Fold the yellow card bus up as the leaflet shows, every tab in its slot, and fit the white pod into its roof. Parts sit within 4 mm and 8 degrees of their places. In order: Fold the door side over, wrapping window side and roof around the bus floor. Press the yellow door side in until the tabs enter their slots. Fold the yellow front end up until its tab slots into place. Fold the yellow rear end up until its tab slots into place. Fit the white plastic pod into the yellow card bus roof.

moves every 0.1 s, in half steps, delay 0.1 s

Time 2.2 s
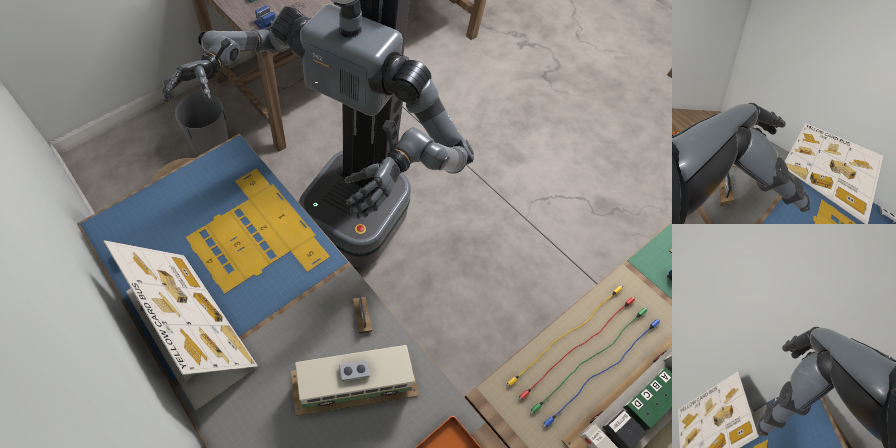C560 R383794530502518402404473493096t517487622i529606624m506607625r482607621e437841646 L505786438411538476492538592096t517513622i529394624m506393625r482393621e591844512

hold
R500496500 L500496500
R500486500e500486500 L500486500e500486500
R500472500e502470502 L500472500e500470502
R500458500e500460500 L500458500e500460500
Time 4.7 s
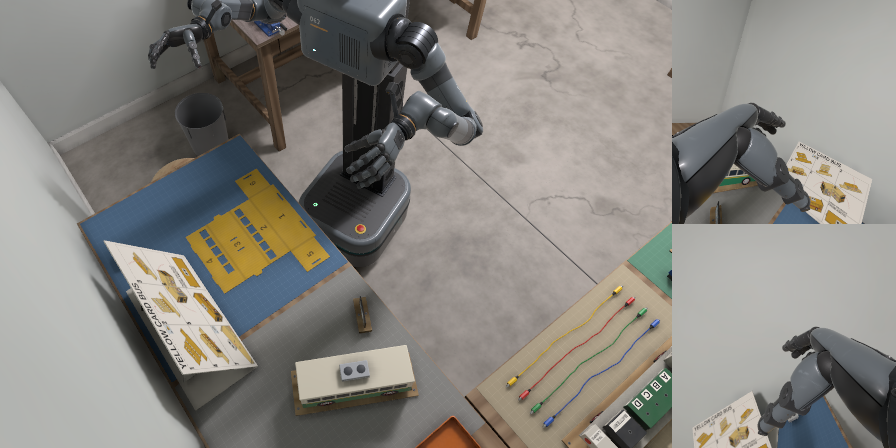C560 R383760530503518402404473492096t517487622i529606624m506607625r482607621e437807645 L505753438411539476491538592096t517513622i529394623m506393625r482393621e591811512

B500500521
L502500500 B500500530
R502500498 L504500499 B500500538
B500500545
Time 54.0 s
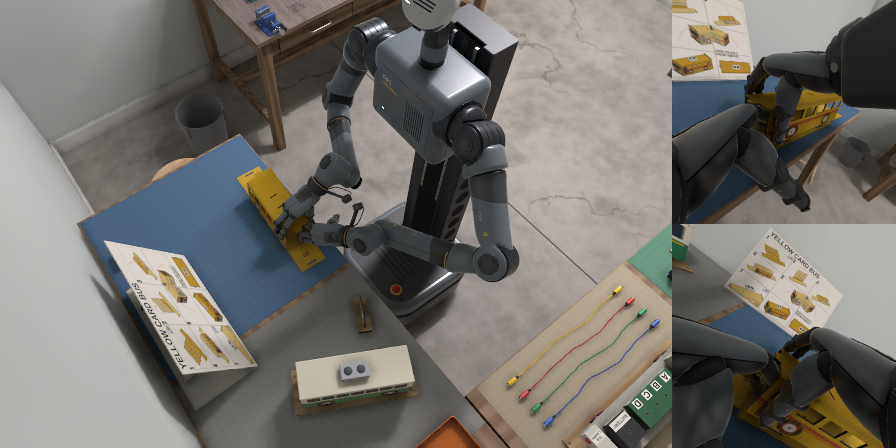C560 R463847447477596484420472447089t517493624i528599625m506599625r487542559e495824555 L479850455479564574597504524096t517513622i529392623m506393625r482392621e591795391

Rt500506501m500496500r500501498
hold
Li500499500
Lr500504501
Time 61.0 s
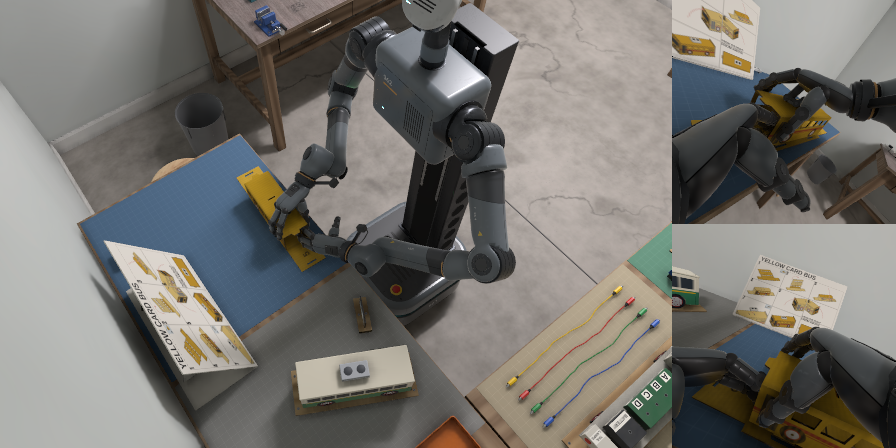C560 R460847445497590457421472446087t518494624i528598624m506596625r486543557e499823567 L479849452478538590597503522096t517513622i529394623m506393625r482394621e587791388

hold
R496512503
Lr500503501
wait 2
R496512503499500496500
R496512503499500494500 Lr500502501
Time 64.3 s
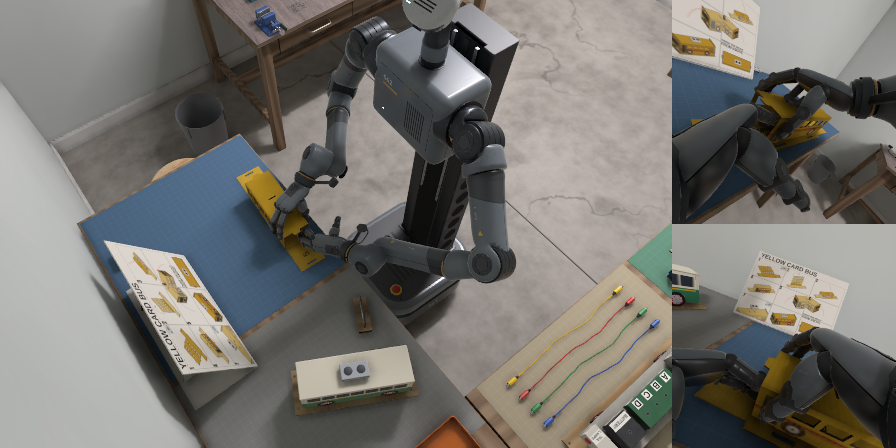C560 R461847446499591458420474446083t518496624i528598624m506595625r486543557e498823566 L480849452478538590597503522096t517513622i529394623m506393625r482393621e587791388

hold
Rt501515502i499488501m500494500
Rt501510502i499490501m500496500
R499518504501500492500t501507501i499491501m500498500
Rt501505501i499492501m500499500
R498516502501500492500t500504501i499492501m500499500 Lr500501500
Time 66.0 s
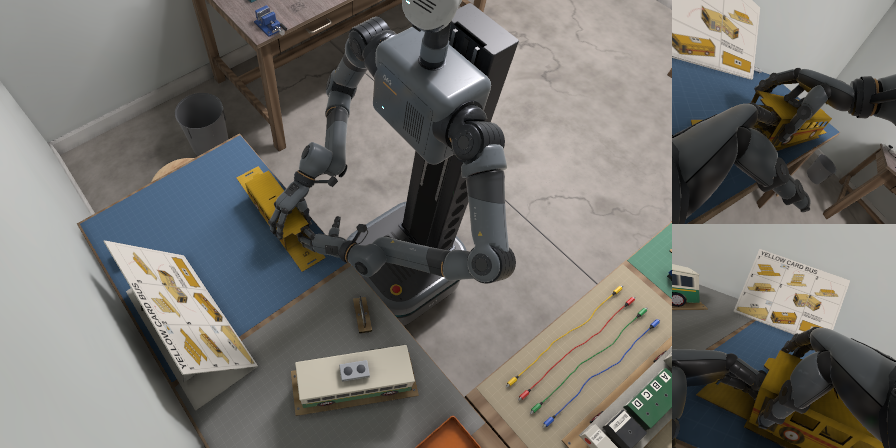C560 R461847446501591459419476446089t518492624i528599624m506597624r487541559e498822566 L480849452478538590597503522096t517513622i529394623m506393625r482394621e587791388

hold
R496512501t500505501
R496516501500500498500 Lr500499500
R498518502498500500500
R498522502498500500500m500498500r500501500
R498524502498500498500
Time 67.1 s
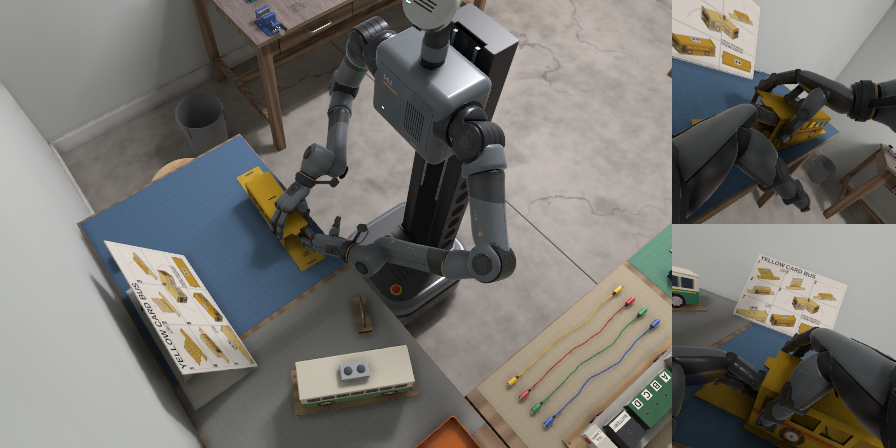C560 R461847446498590457420472446088t518493624i528599624m506597624r487542559e500823567 L480849452478538590597503522096t517513622i529394623m506393625r482393621e587791388

R496524501497500496500t499511502i499491501m500496500r500500501
R496524501496500499500t499519503i499487502m500492500
R496524503496500501500t499524503i499484502m500490500r500500499 Lr500501501
R496524501496500501500t499524503r500501498
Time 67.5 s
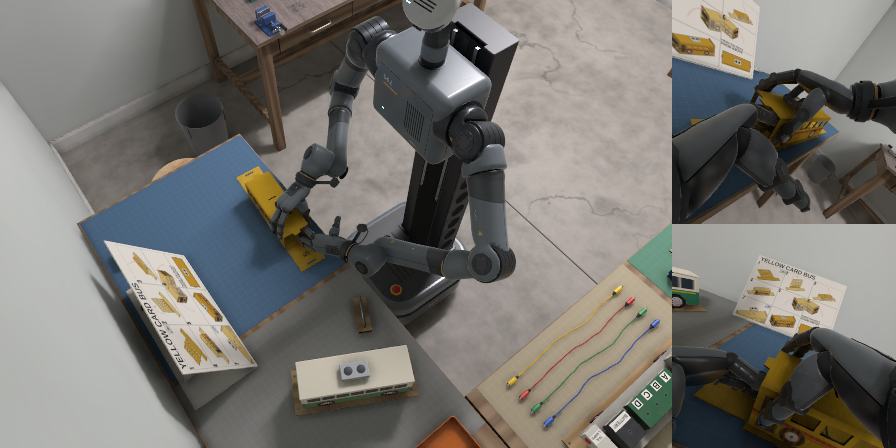C560 R461848446496590456421471447087t518494624i528599624m506596624r487542559e501823567 L480849452478538590597503522096t517513622i529394623m506393625r482392620e587791388

R496524501496500501500t499525502i499483501m500489500
Lr500501501
Rr500500498
hold
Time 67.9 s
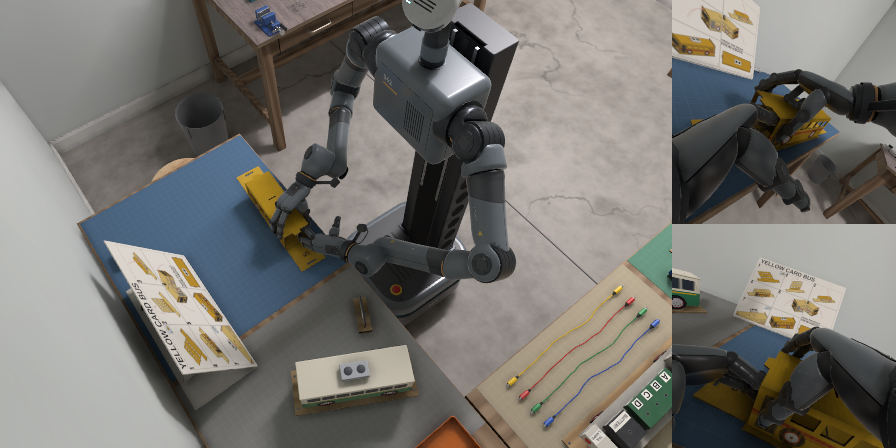C560 R461848446496589455421470446087t519493624i528598624m506595625r486543558e501823567 L480849452478538590597503522096t517513622i529394623m506393625r482393621e587791388

hold
R498522500t499524503i499485502m500492500 L499506496
R498520500t499523503 L501500490
R498518500498500500500t499522503i499486502 L503492481501498494500
R498514500500500500500m500493500 L508484473499496494500
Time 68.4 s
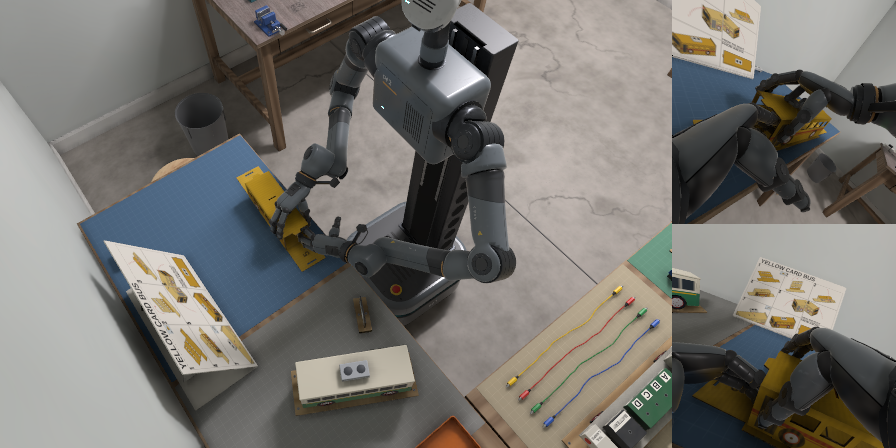C560 R461847446496590456421470446087t519492623i528597624m506595625r486543557e500823567 L480848450478538590597501523096t517513622i529394623m506393625r482393622e588789387

Rt498522503i499487501e501498504 L517480461495494497500
R500512498 L524480454490492501500
L522474454483488507500
R500510500t498521503m500494500 L514466459477484509500
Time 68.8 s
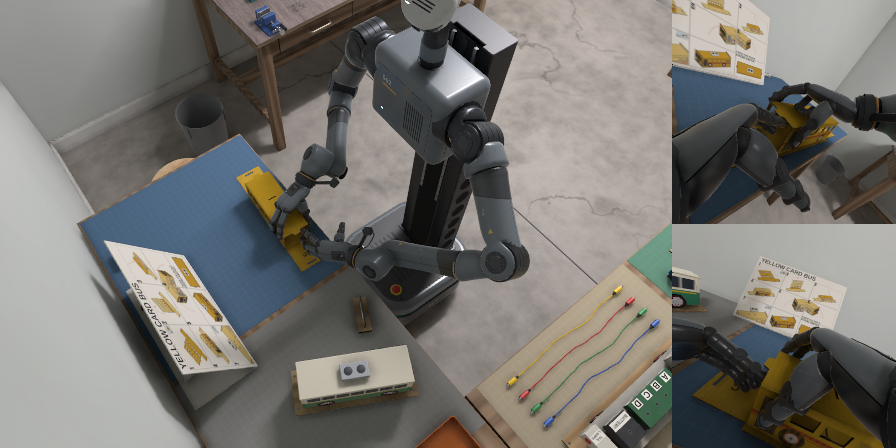C560 R460847446496590456421471446087t519492623i528597624m506594625r486543557e499823567 L484843441472544585596504529096t517513622i529394623m506393625r482393622e597784387

R498504502496500499500 L507466463473482512500
R497496505493500497500t499521503 L499472464471482512500
R493484509487500494500 L490484463470482513500
R490470516482500490500 L485492464467482511500
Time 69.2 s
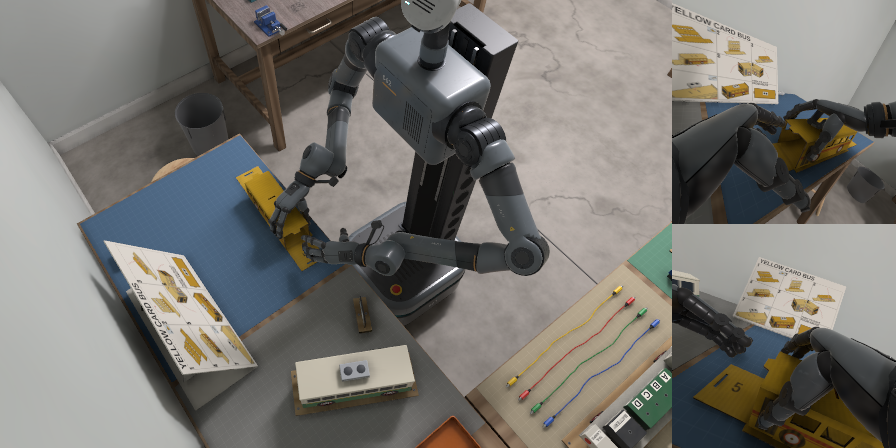C560 R460845447500587451420470448087t518492623i528597624m506594625r486543557e500822569 L483838431455560567589522540096t517513622i529394623m506393625r482393622e611792396

R487462520480500487500 L483496464467480511500
R483456523476498485500 L483498464469480511500
R483456525473498484500 L483500464469480511500
R484456527475500483500t502519503m500493500 L483500464467480511500
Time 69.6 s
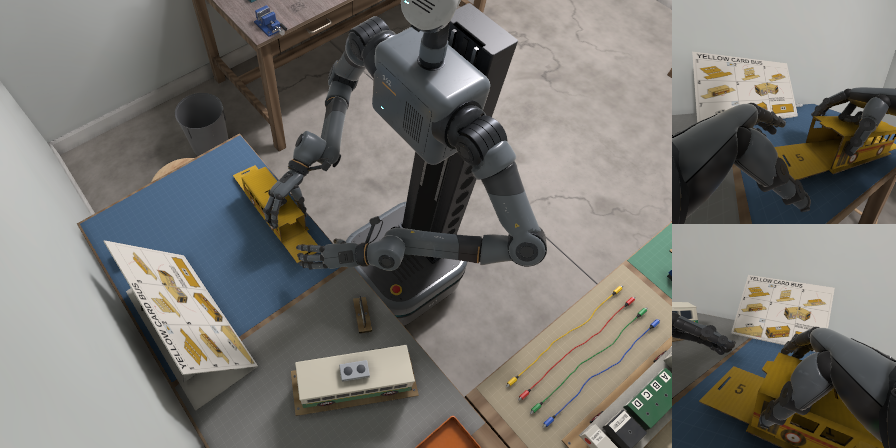C560 R457836450508579439417471452085t516494624i528596624m506595625r486543557e500819576 L480837423444568547581537545096t517513622i529394623m506393625r482393622e616805410

R482458529475500483500 L483498464467480511500
R480460531475500483500 L483500466469482511500
R479460533475500483500t504519503 L482502472473484508500
R477460534475500483500 L481504483477486507500
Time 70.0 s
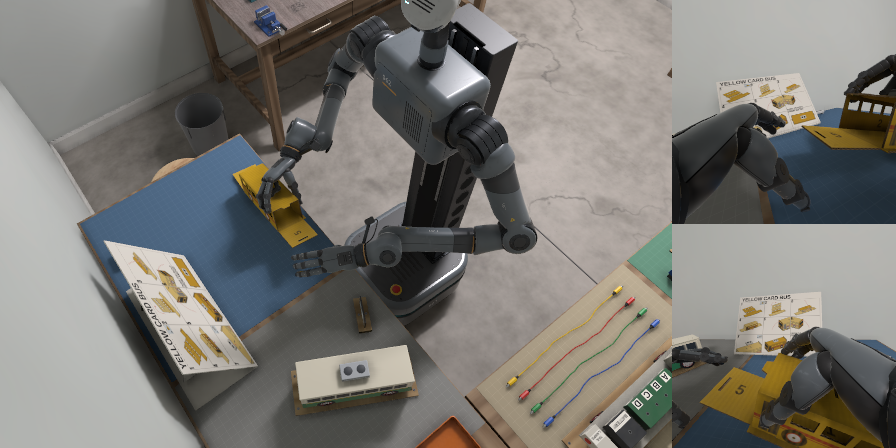C560 R453825457517563424413473458085t517494624i528596624m506595625r486543557e500814585 L475837414433571520571554545096t517513622i529394623m506393625r482393622e614816425

R477464534475500483500 L480508499485490506500
R479470533478500485500 L476514518
R485482522484500490500 L476516526
R493492509491500493500 L476516528
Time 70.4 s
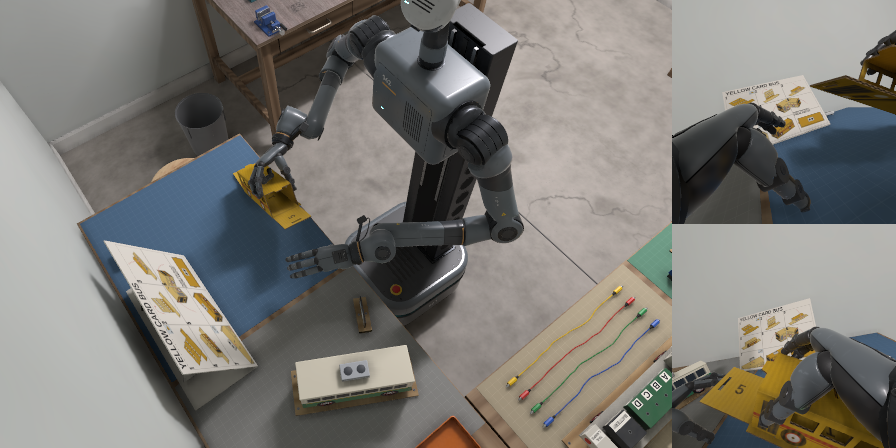C560 R449820463522552417411475461085t518494624i528596624m506595625r486543556e500808592 L471840416431571515568557545096t517513622i529394623m506393625r482393622e608822435

R496498503 L478516528
L477516526
R502504498500500502500 L479514523
R507508491505500503500 L483508521
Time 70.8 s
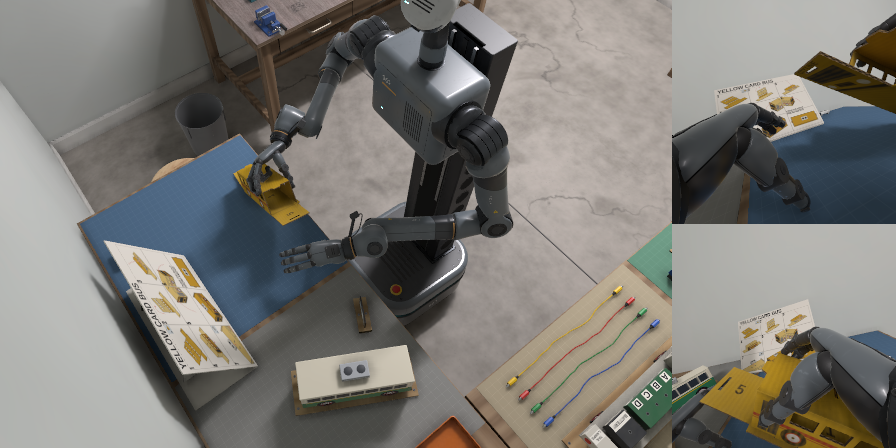C560 R449820463523551417411475461085t518494624i528596624m506595625r486543556e499808592 L466843422431571515568557545096t517513622i529394623m506393625r482393622e603825441

R515520478513502508500 L488502516
R523532466520502515500e503530465 L493494509
R528542457527500518500e502532457 L497486505e499498492
R528550455529500520500e503534451 L495482507e499498490
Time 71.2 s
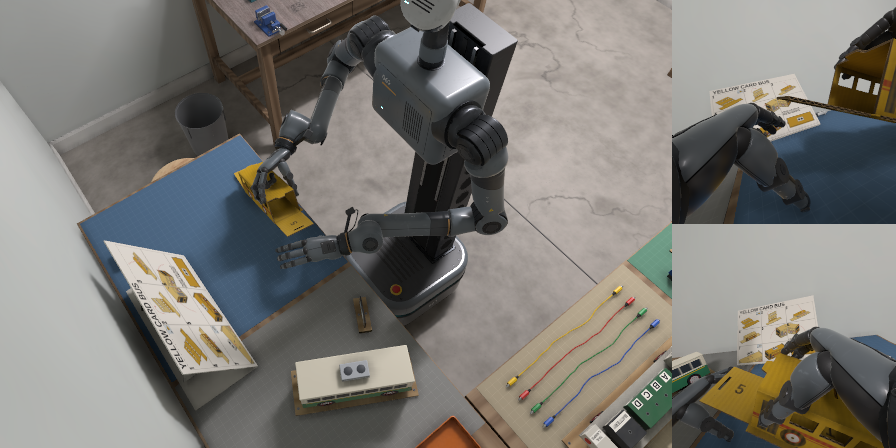C560 R453827457517564425414473457085t518494624i528597624m506595625r486543556e500813585 L464842424431571515568557545096t517513622i529394623m506393625r482393622e602825442

R526554458530502522500t503519502e505534449 L492480513
R527558462531502522500 L488478518
R523560466531500522500 L487476520
R520560471529500520500 L485478522
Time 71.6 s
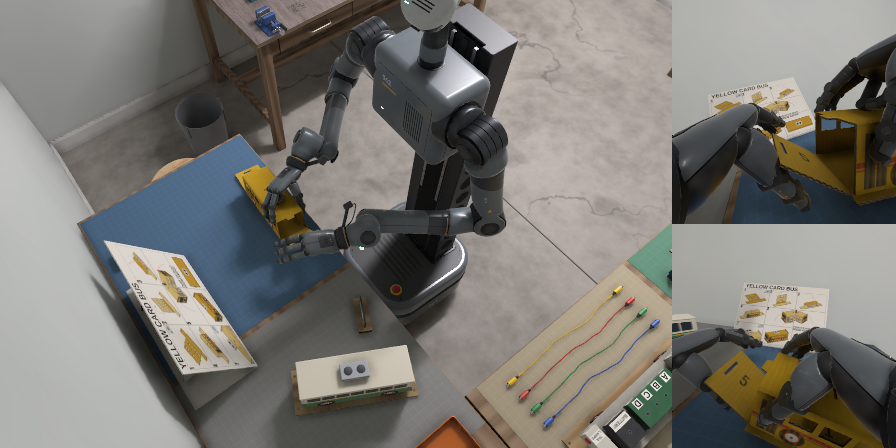C560 R458839449505582443418470451085t519494624i528597624m506595625r486543556e500820574 L462837428431571515568557545096t517513622i529394623m506393625r482393622e600826442

R515556476525500517500 L485484522
R512546482518500512500 L485488522
R507532491511500506500 L487492520
R506530497507500503500t499518503i498486502 L487496518
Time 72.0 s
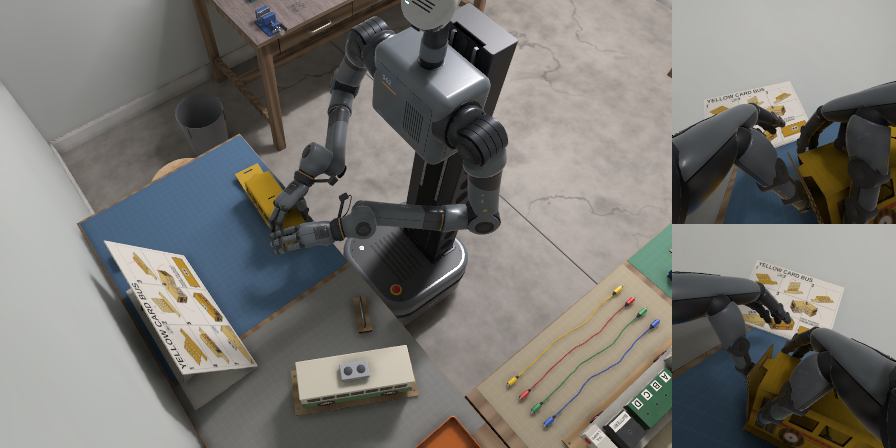C560 R460847446497589455421470447086t522494624i528598624m506596625r486543557e501823567 L459834432431571515568557545096t516513622i529394623m506393625r482393622e597827444

R502526500 L488500516
R502528500t495519503i499486502 L490500514t503499500
L491502509t505499501
L491502507t508499501
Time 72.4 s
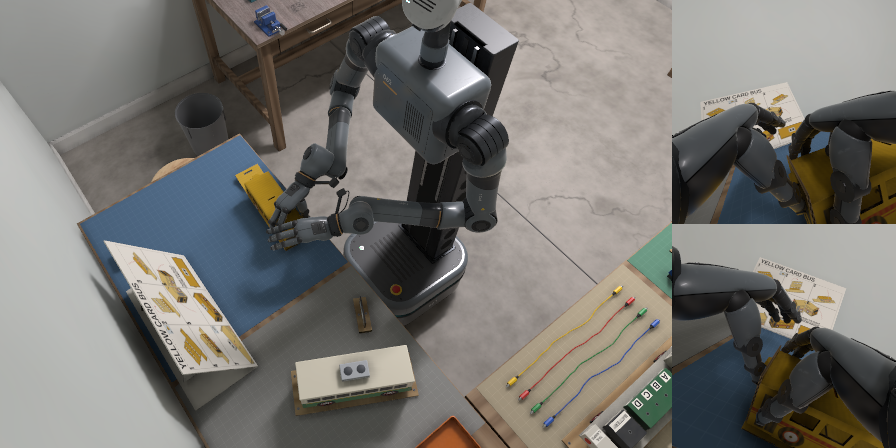C560 R460847446496589455421470446087t521494624i528599624m506596625r486543557e501823567 L458834434431571514569557544096t511514621i529394623m506393625r482393622e595827445

Lt509498502
Lt510498502
Lt512497502
Lt513497502
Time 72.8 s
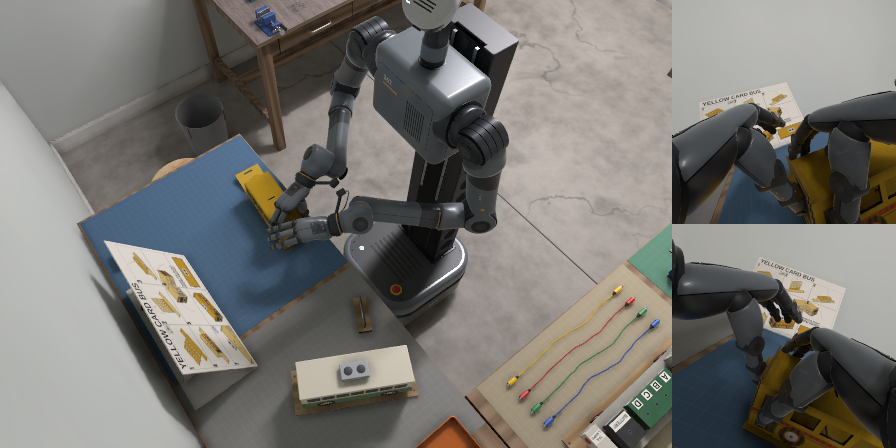C560 R460848446496589456421470447087t521494624i528599624m506596625r486543557e501823567 L458834434432572514569557544096t512514621i529394623m506393625r482393622e595827444

Rt497514502i499489502m500494500 Lt513497502
Rt499505501i500496501m500498500 L495502505t514497502
R502524500t500499500i500501500m500501500 L497500505t514497502
R502522500t500499500i500501500m500501500 L498498500t515497502
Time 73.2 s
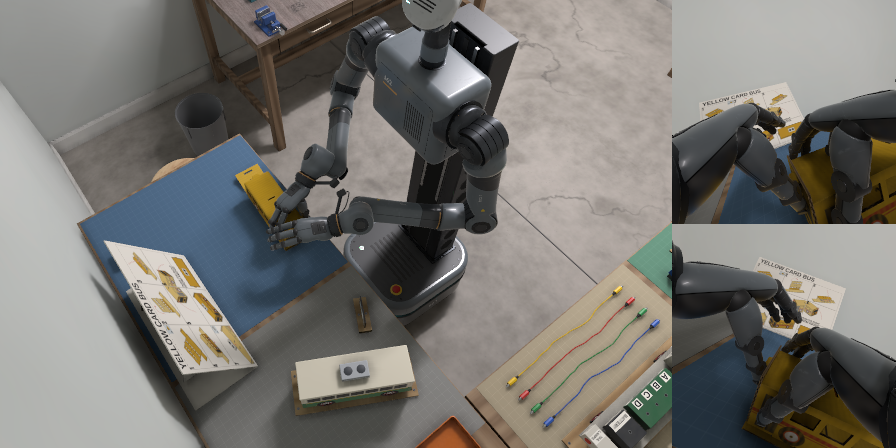C560 R460848446495590456421469446090t521492624i529601624m506598625r486543557e501823567 L459834434432572514569557543096t515513622i529394623m506393625r482393622e596827444

R502520500t500499500i500502500m500502500 L502494498
R502516500t500499500i500502500m500502500 L505490495t513497501
R502512500t499496499i500503500m500507500r500499501 L507488495t511497501
R500506500t497495498m500508500r500499502 L507488493
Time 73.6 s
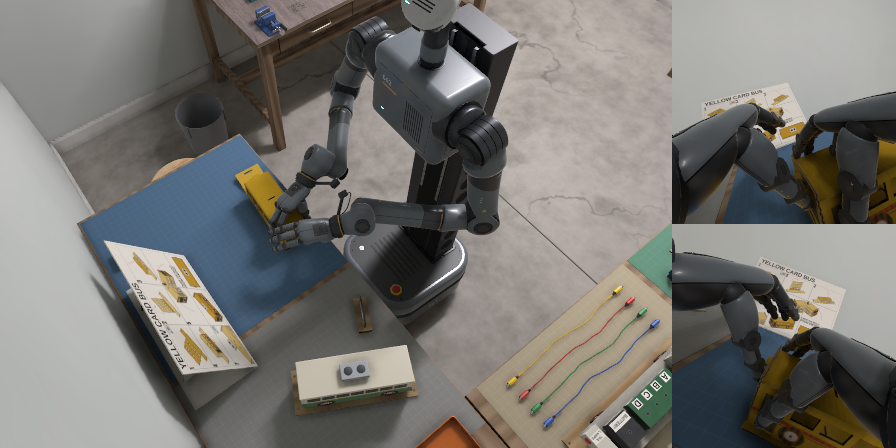C560 R460848446495590456422469446095t521490623i529603624m506600625r486543557e501823567 L460833433431571515569558544096t522512622i529394623m506393625r482393622e597827443

R500496500i500502500r500498505 L509490491t506498501
R500470500t497498500i500502500r500498510 L510488488
R499444504r500498510e479492505 L512488488t499499500
R491432520496500503500r500499505e476486518 L512486488t492501499
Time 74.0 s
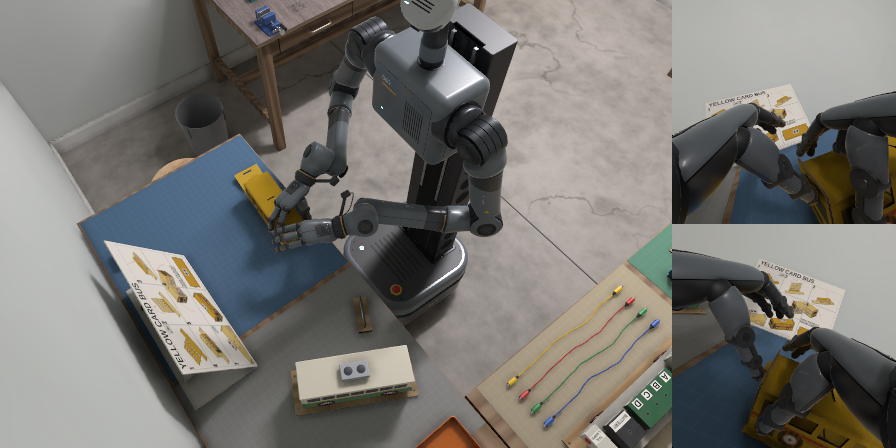C560 R460840446496589455421470446096t517487622i529606623m506607625r487540567e499822567 L462830430431571515569557545096t527510623i529394623m506393625r482393622e599826441

R479432537495500507500e483480535 L511484490t490502499
R464448560492500511500e497472561 L509484491
R453464578490500514500e512462581 L509482491
R448474587488500516500e525454587 L511484492t498501500
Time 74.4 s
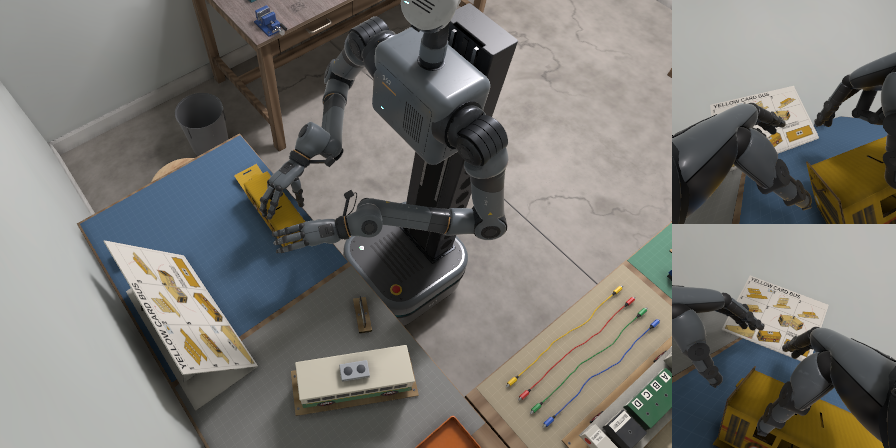C560 R451829460488586450424460448096t517487622i529605624m506607625r487540567e498816579 L464826428431571515568557545096t518512622i529394623m506393625r482393622e601825437

R446476589488500518500e535452584 L511484492
R447478591488500518500e541452575 L509484493
R446482589488502516500e546456564 L507484495502500498500
R446490583490500512500e542462548 L505488509505500495500
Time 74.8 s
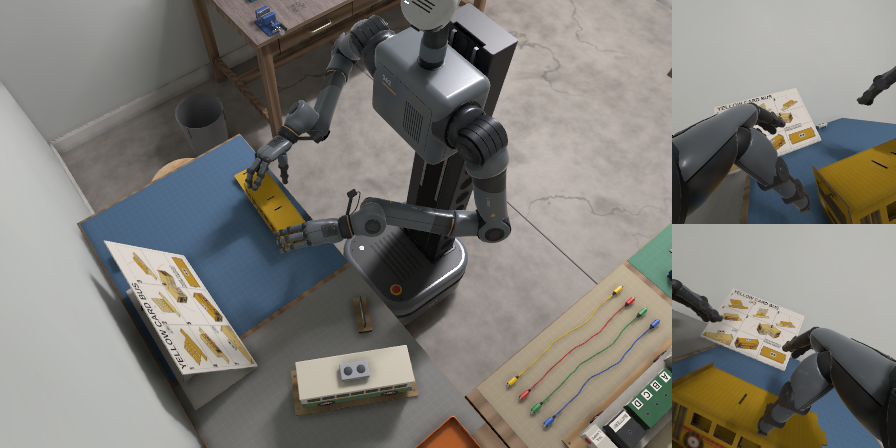C560 R440824479478579443430447453096t517487622i529605624m506607625r487540567e506806596 L466823427432571516569556546096t517513622i529394623m506393625r482393622e603824434

R444500573491498507500e531468534 L502490528511502492500
R445510563490496501500e512470527 L497494551520502487500
R447520554490494498500 L492498570528504482500
R447526550491492495500 L490500580529504480500e462510502
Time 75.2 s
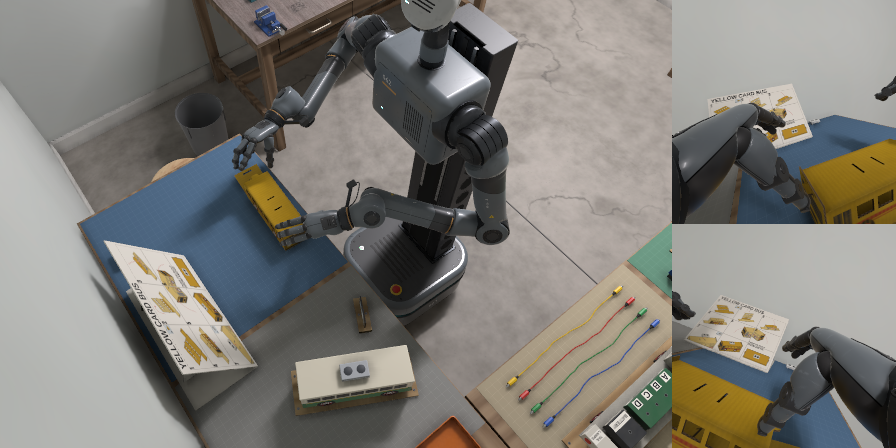C560 R428826492480575436432443454096t517487622i529605624m506607625r487540567e508799602 L466822440440574529575541552096t517513622i529394623m506393625r482393622e600824434

R446526548491492493500 L488498583529504480500
R448526548491494493500 L488498583531504479500
R448526548491494493500 L490500582531506479500
R450524548491492493500 L491500578529506480500
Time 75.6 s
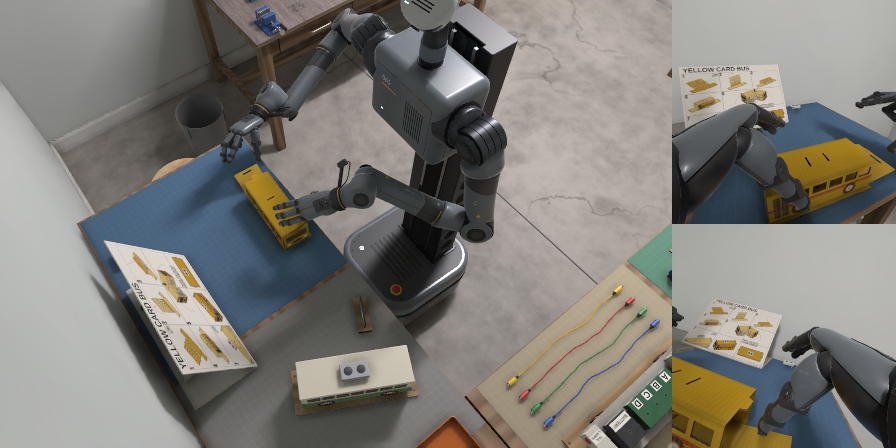C560 R417832502488571430432443454096t517487622i529605624m506607625r487540567e503793605 L464822458453574548582516556096t517513622i529394623m506393625r482393622e590827438

R454522543491492495500 L490502572527504480500
R466518531493496497500 L492500556520504485500
R479512519497498496500 L495500535513502492500e479500495
R491506507500498498500 L500500516508502497500e489498483
